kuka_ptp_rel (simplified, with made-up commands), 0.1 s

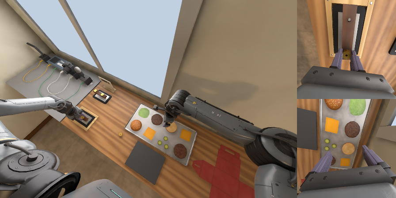R joints 88 7 -106 87 -69 -2 -120, 459 25 249, 3 7 -100, 94 34 5, 94. L joints 27 92 -87 85 -30 6 -11, 189 657 92, 0 0 -100, 99 -13 0, 27. Torso joints 713. Base. Camera 217 31 908, 42 23 -88, 47 -88 0

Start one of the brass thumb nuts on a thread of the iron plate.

L: PTP_REL {A1 -0.46, A2 -0.02, A3 0.47, A4 -0.02, A5 -0.03, A6 0.00, A7 -11.44}
L: GRIP(0.0)
